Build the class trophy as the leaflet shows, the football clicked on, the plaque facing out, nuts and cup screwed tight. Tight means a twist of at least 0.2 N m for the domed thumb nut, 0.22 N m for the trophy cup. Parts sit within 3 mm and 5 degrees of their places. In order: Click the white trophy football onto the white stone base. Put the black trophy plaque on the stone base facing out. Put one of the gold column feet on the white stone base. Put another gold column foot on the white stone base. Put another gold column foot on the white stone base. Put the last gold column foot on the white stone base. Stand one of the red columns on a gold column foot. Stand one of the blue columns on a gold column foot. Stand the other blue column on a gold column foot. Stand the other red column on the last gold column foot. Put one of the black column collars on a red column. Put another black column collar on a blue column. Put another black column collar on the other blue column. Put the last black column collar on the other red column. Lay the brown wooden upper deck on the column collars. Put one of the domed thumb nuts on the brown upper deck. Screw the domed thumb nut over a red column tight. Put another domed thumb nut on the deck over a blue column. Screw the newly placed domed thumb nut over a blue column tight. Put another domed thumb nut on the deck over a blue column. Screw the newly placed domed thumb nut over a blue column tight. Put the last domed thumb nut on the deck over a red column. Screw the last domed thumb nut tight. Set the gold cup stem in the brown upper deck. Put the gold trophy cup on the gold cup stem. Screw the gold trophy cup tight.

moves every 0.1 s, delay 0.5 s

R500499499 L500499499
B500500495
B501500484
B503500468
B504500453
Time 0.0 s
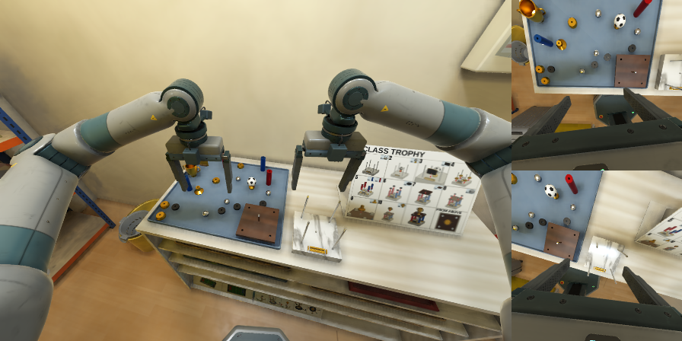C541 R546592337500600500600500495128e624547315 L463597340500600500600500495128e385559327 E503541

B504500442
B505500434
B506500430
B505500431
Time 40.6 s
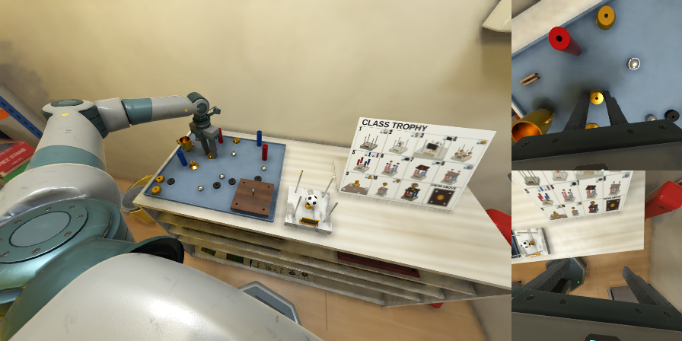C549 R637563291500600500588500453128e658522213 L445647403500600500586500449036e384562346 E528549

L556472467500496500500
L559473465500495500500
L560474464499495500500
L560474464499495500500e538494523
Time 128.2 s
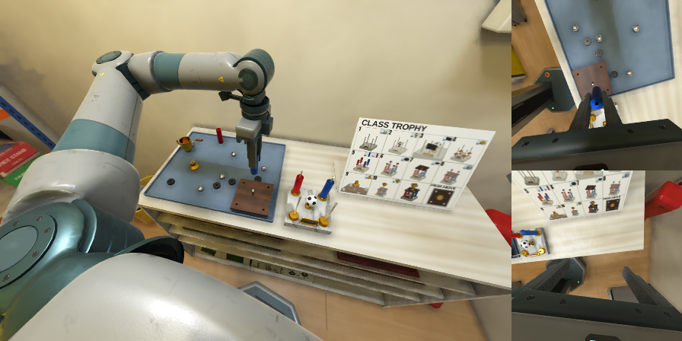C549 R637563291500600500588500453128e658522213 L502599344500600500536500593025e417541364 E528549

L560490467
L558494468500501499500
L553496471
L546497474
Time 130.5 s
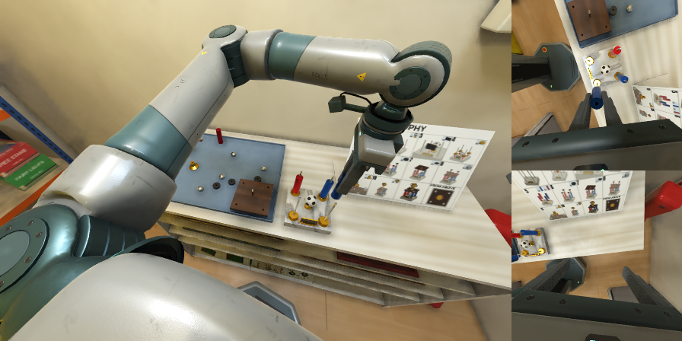C549 R637564291500600500588500453128e657522213 L556590315500600500537500593025e485529361 E528549

L502504498
L505509496
L507514495
L507515495
L505515497
L502514498
L499513499
L498512499
L498510500
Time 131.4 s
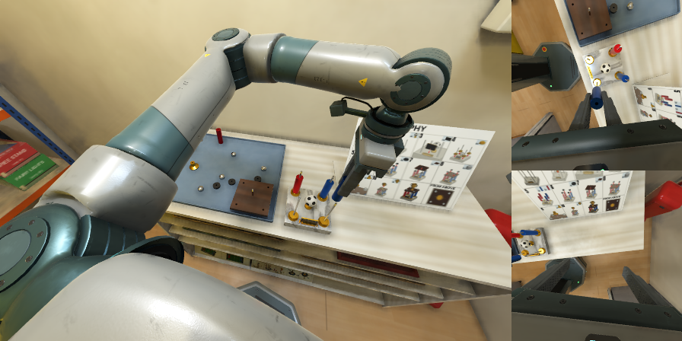C549 R637564291500600500588500453128e657522213 L557592314500600500537500593025e486531360 E528549

L499509500
L499506500
hold
hold
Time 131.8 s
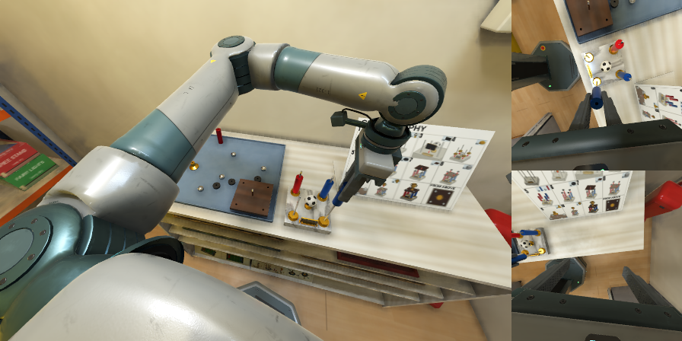C549 R637564291500600500588500453128e657522213 L559597314500600500537500593025e488534360 E528549

L498500499
hold
hold
L499504500
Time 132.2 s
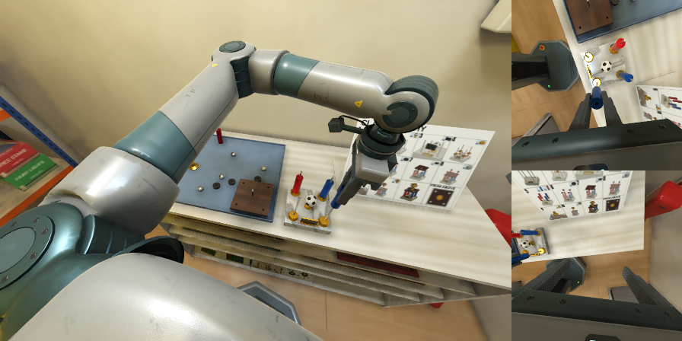C549 R637564291500600500588500453128e657522213 L559601314500600500537500593025e488536361 E528549

L499511500
L499523499
L499534499
L499544499
L498549499
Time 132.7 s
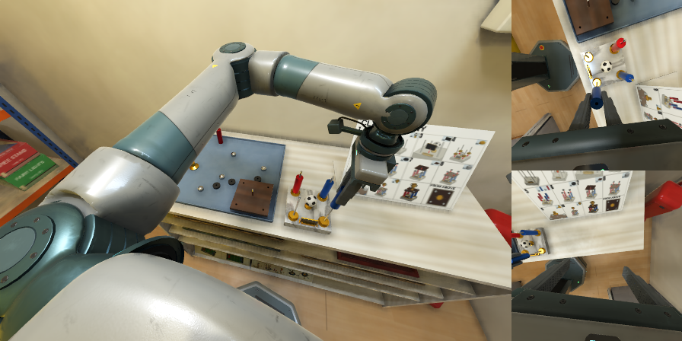C549 R637564291500600500588500453128e657522213 L559601314500600500537500593025e488536361 E528549

L499545500
L499537500
L499526500
L499517499
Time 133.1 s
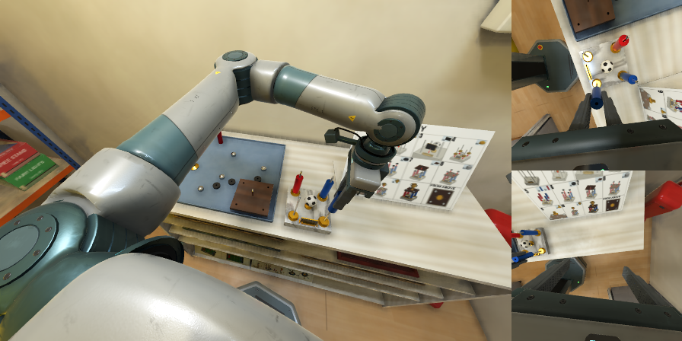C549 R637564291500600500588500453128e657522213 L559609314500600500537500593025e488540361 E528549

L498509499
hold
hold
hold
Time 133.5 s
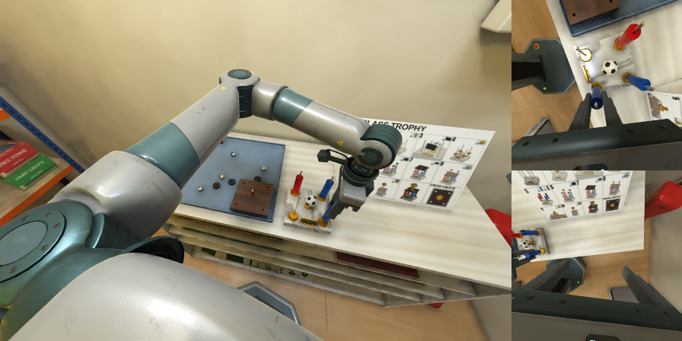C549 R637564291500600500588500453128e657522213 L559623314500600500537500593025e489550361 E528549

hold
L499500500500500500515
L499500500500500500511
hold
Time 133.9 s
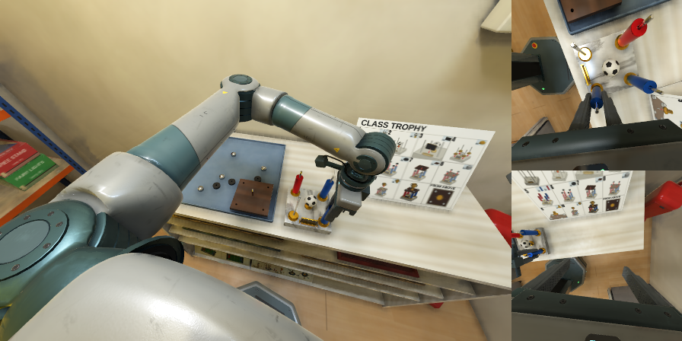C549 R637564291500600500588500453128e657522213 L559627314500600500537500593025e489553361 E528549

hold
hold
hold
L499492499
L499483499
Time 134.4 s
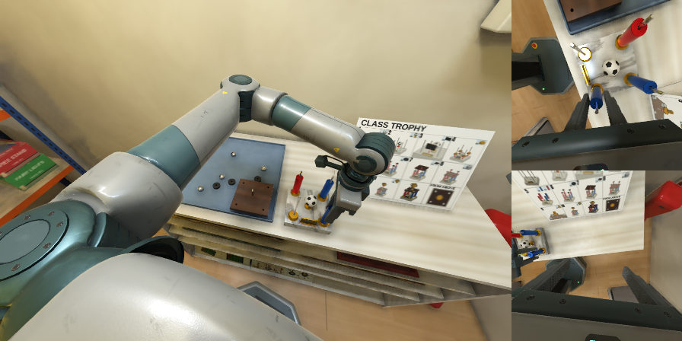C549 R637564291500600500588500453128e657522213 L559627314500600500537500593036e489553361 E528549

L499466499
L498452500
L495440504
L489438510
L477450522e471468507
L465468535
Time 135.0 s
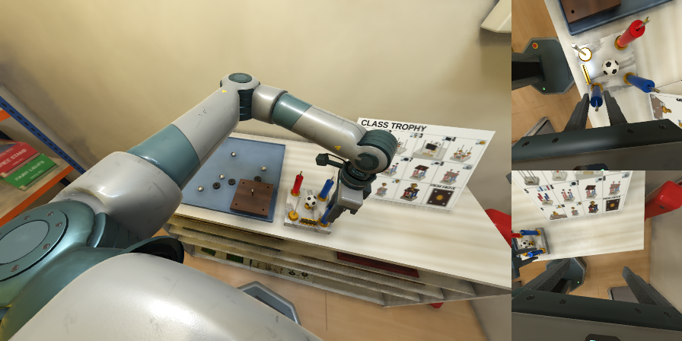C549 R637564291500600500588500453128e657522213 L559623314500600500537500593036e489551361 E528549

L455485546
L450497552
L448503554
L447506555500500501506
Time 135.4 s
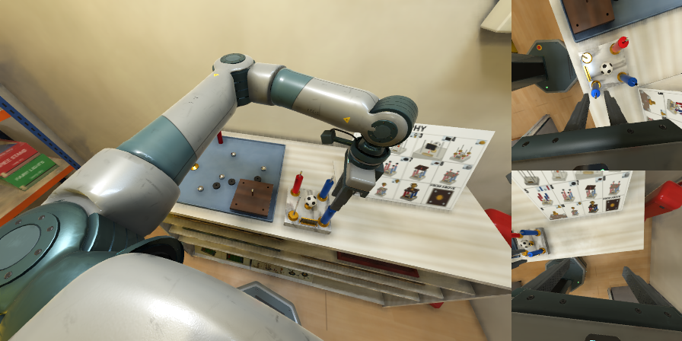C549 R637564291500600500588500453128e657522213 L556604317501600500537500593036e484539362 E528549

L447507555
L447507555e435508502
L447507555
L447507555
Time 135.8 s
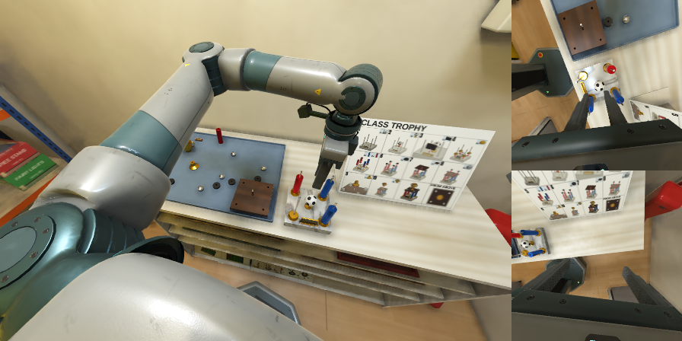C549 R637563291500600500588500453128e657521213 L544601330501600500537500593036e470537366 E528549

L447507555
L447507556
L447507556
L447506555e454507489
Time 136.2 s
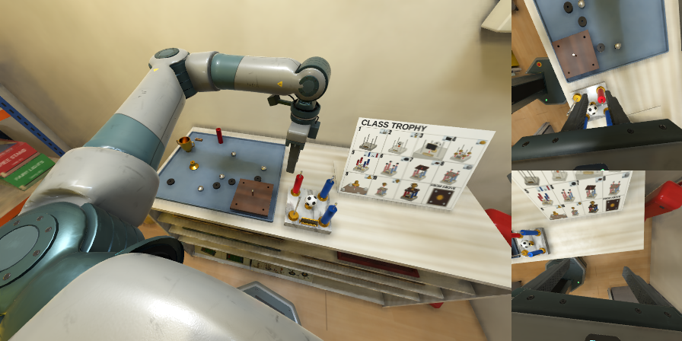C549 R637563291500600500588500453128e658522213 L528603348500600499537501593042e448541369 E528549

L447507555e457505488
L447507555e462504488
L447507555e468506489
L447507555e471506489
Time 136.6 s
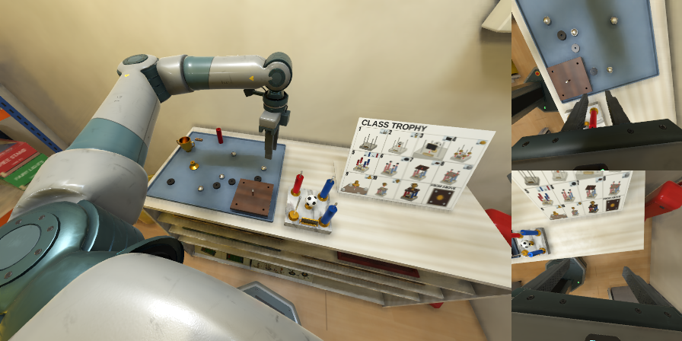C549 R637563291500600500588500453128e658522213 L511606366500600499537501593042e428544367 E528549

L447506555e478503491
L447506556
L448506556
L448506555
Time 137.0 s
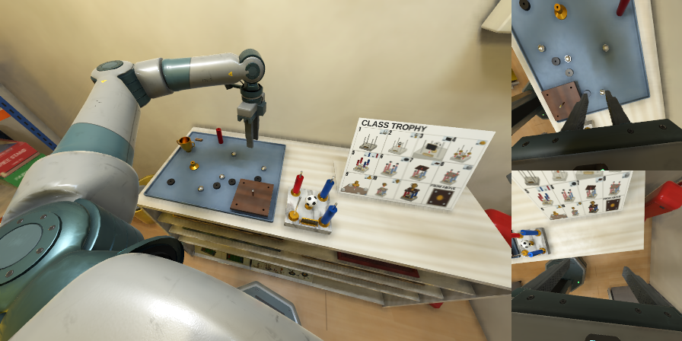C549 R637564291500600500588500453128e658522213 L495608384500600499537501593042e414546363 E528549

L449507554
L451507552
L456510547
L463514540
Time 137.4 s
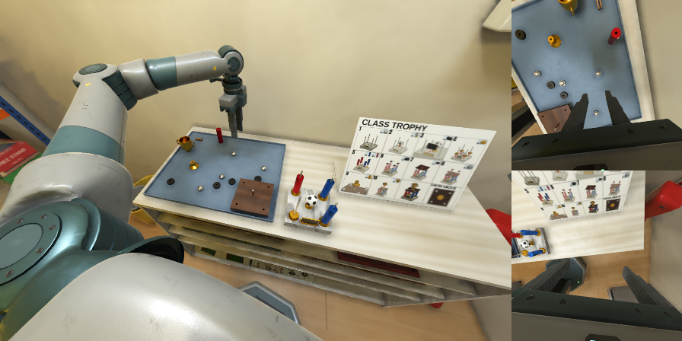C549 R637563291500600500588500453128e658521213 L478610402500600499537501593042e405546360 E528549

L473519529
L482522519
L491520510
L496516505
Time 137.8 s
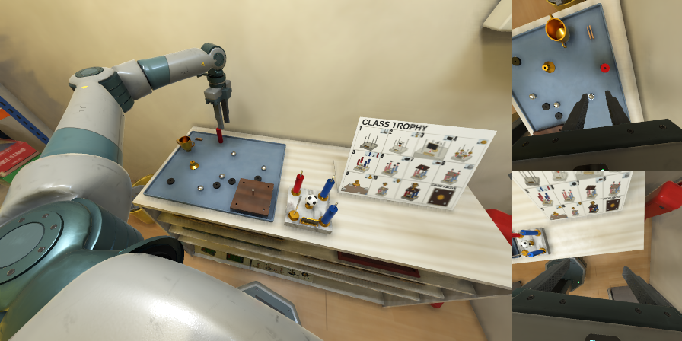C549 R637563291500600500588500453128e658521213 L462612419500600499537501593042e403548358 E528549

hold
hold
hold
hold
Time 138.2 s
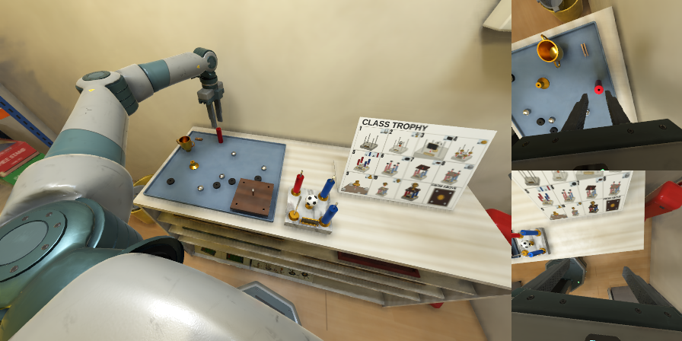C549 R637563291500600500588500453128e658521213 L453619429500600499537501593042e404550359 E528549

hold
hold
hold
L501499498
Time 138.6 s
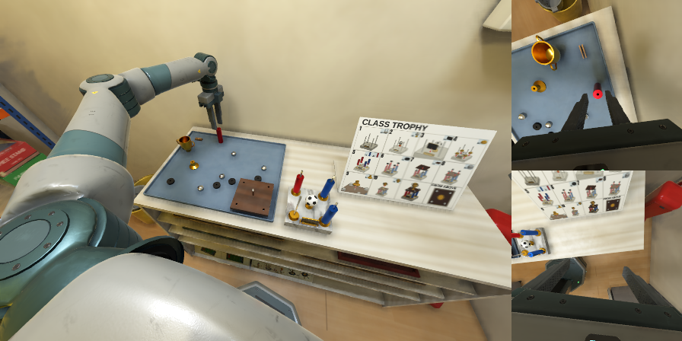C549 R637563291500600500588500453128e658521213 L452622430500600500537500593042e405552359 E528549

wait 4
L500505499
L500513499
L500524500
L500531500
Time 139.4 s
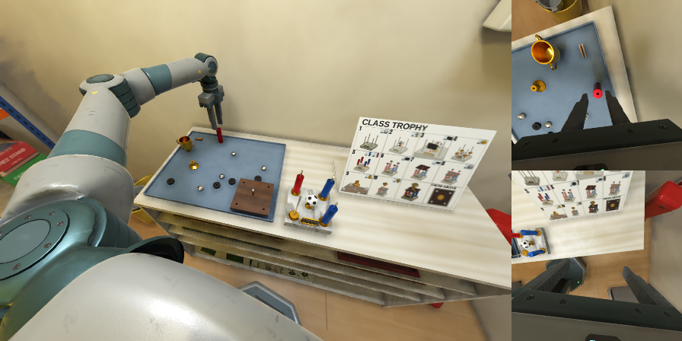C549 R637563291500600500588500453128e658521213 L453622430500600500537500593042e405552359 E528549

L500532500e506511501
L500527500
L500517499
hold
hold
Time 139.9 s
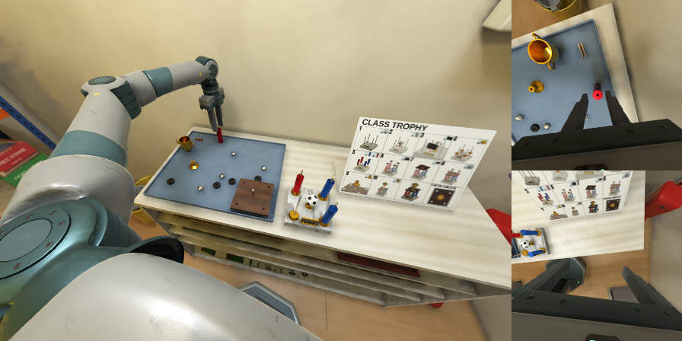C549 R637563291500600500588500453128e658521213 L453626430500600500537500593042e405554360 E528549

hold
hold
L500499499500500499460
L500499499500500499460
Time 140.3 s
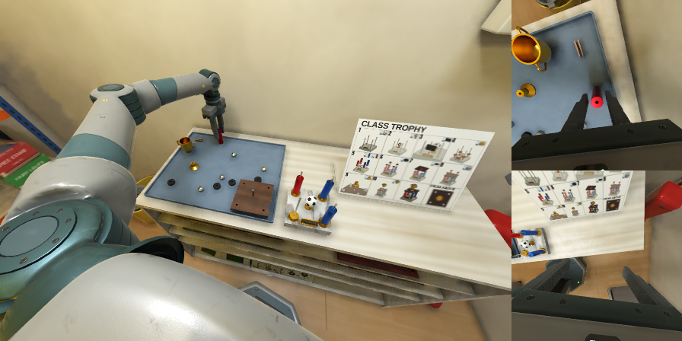C549 R637564291500600500588500453128e658522212 L453637430500600499537501593042e406558360 E528549

L499498499500500500473
hold
hold
L500499499
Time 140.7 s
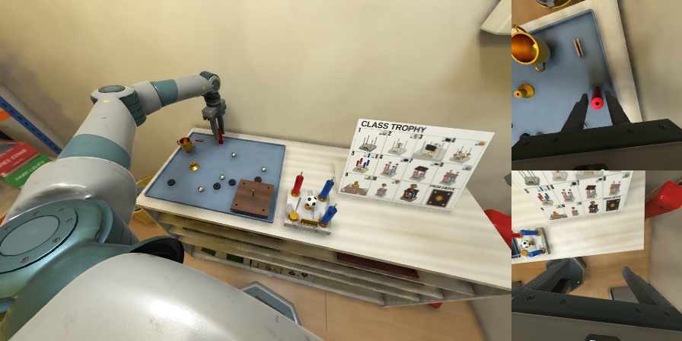C549 R637564291500600500588500453128e658522212 L453638430500600500537500593042e406559360 E528549

hold
hold
L500492498
L502485496
L508474488
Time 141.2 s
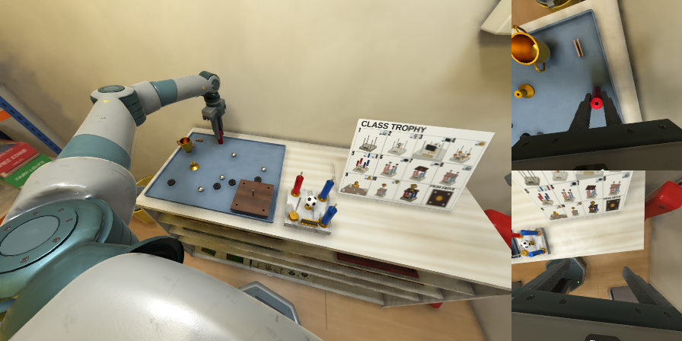C549 R637564291500600500588500453128e658522212 L453638430500600500537500593024e406559360 E528549

L516468477
L526467463
L533470451
L538474444
L540476441
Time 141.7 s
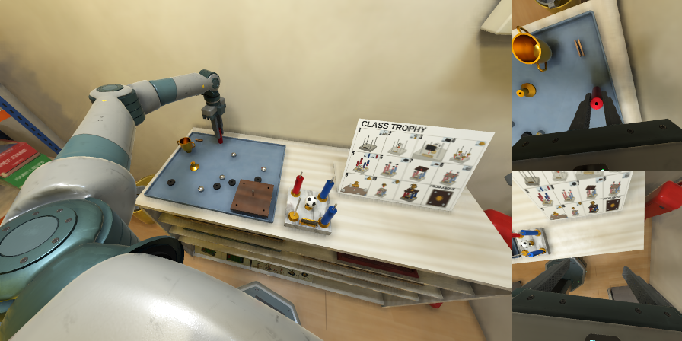C549 R637564291500600500588500453128e658522212 L453635430500600500537500593024e406558359 E528549

L540477440
L541478440e504491503
L541478440e509489504
L541478440
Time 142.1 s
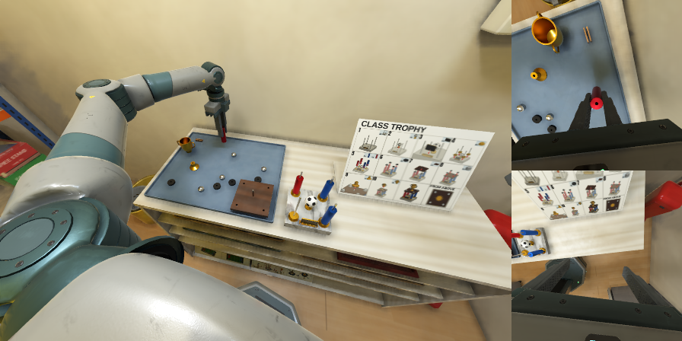C549 R637564291500600500588500453128e658522213 L461626418500600501537499593024e402554358 E528549

L541478440
L541477440499501500500
L542477440
L541478440
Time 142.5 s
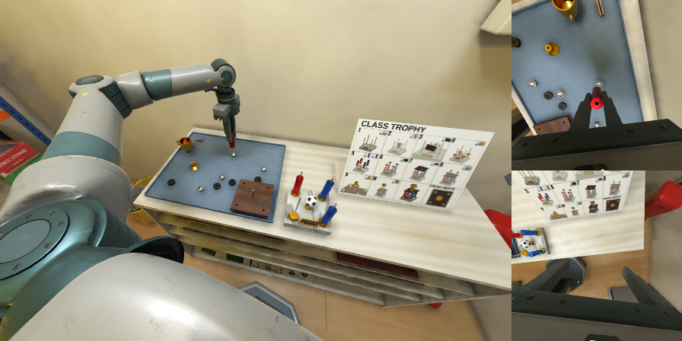C549 R637564291500600500588500453128e658522213 L474618400500600501537499593024e400552357 E528549

L541478440e536487513
L541477441e540484513
L541477440e544484513
L541478440e549483512
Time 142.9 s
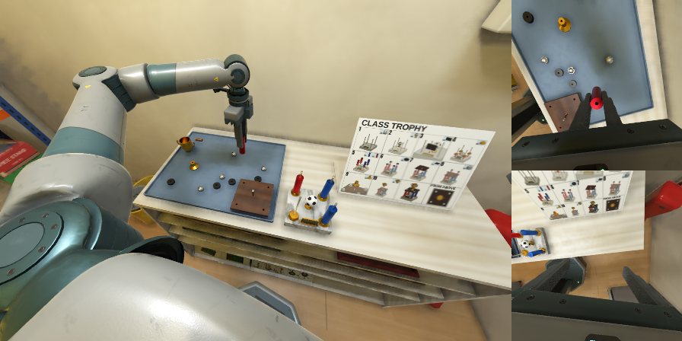C549 R637563291500600500588500453128e658522213 L488611381500600501538499593024e404548359 E528549

L541478440e554481510
L540478441
L540478442
L538479444
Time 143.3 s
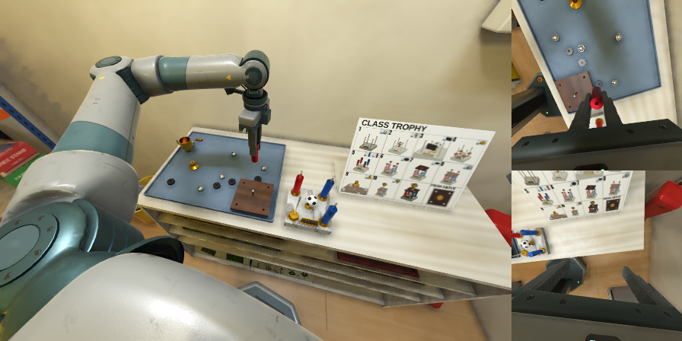C549 R637563291500600500588500453128e658522213 L501604363500600501538500593024e415544363 E528549

L534482448
L530484454
L525488462500501499500
L520492470
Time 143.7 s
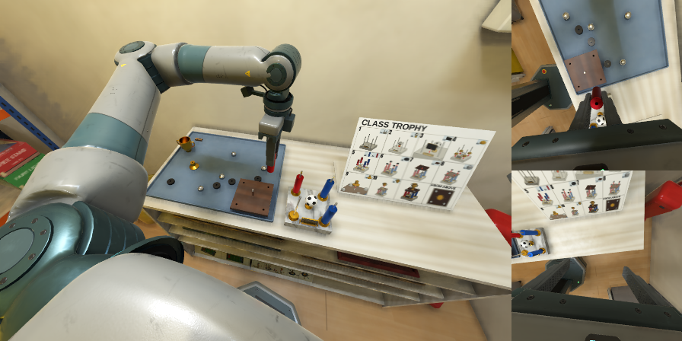C549 R637563291500600500588500453128e658521213 L514596344500600501538500593024e431537367 E528549

L514495478
L508496485
L504498491
hold
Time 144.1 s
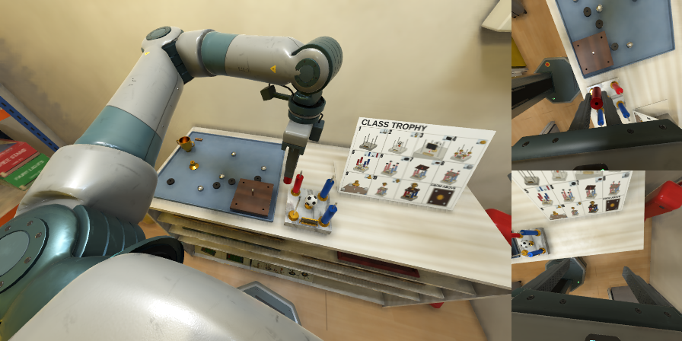C549 R637563291500600500588500453128e657521213 L526591328500600500538500593024e449531367 E528549

hold
hold
L499499500
hold
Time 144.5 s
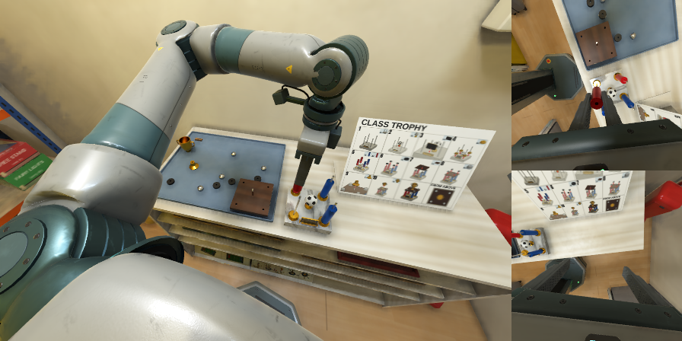C549 R637563291500600500588500453128e657521213 L530589321500600500539499592024e459528366 E528549

L498499500
L498499501
hold
hold
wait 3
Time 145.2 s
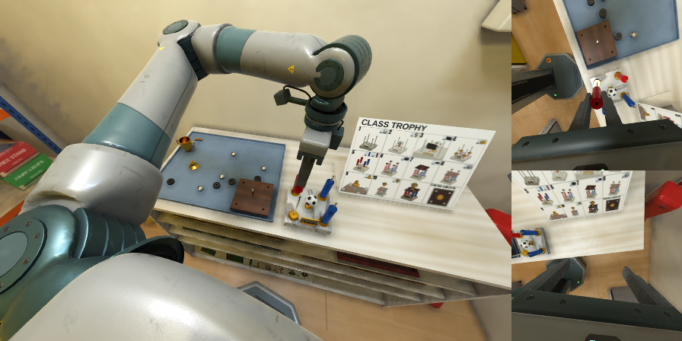C549 R637563291500600500588500453128e657521213 L531589320500600500539500592024e460528366 E528549

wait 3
L501504498
L504509496
L507514495
L507516496
L505515497e507508501
L501514498
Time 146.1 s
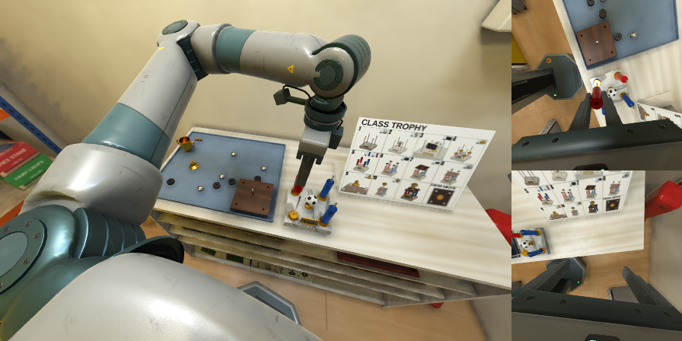C549 R637563291500600500588500453128e657521213 L531589321500600500539500592024e460528366 E528549

L499513499
L498512499
L499511500
L499510499
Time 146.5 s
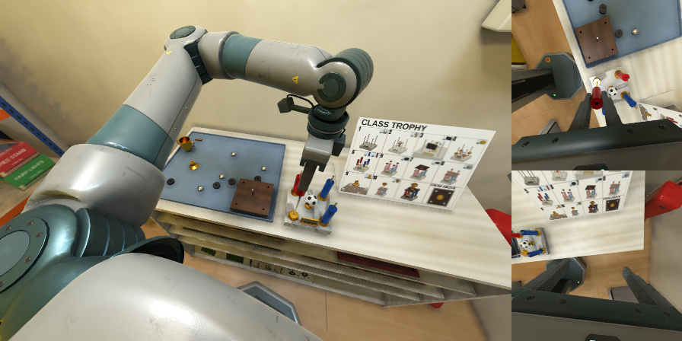C549 R637563291500600500588500453128e657521213 L533594320500600500539500592024e462530366 E528549

L499507499
hold
hold
hold
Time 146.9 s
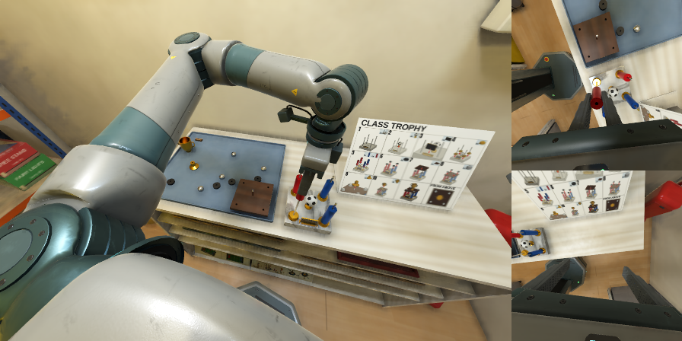C549 R637564291500600500588500453128e658522213 L534599319500600500539500592024e463534367 E528549

L498504500
L498511500
L499523500
L499535499
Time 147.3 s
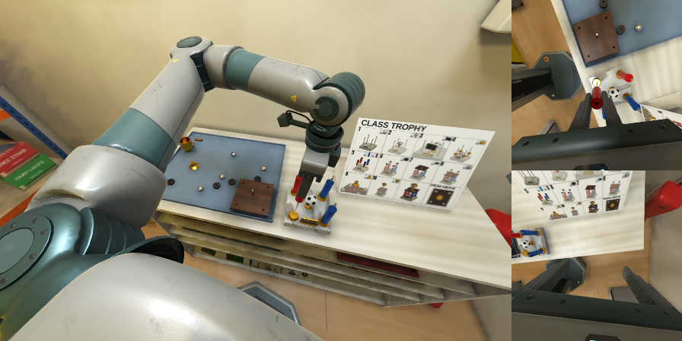C549 R637564291500600500588500453128e657522213 L534601319500600500539500592024e464535367 E528549

L499545499
L498549499
L499545499
L499537499e499525501
L499526500e500517500
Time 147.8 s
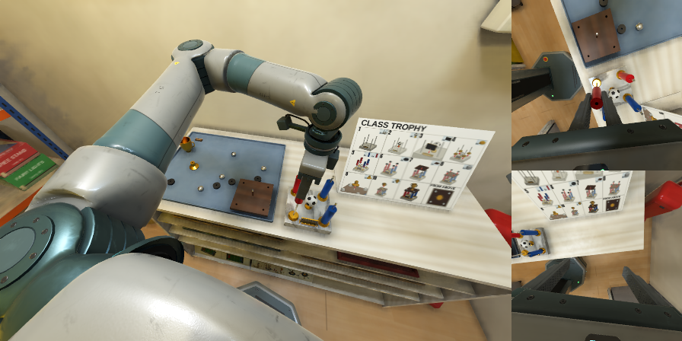C549 R637564291500600500588500453128e658522213 L534604319500600500539500592024e464537367 E528549

L499517500e500509500
Le499507500
hold
hold
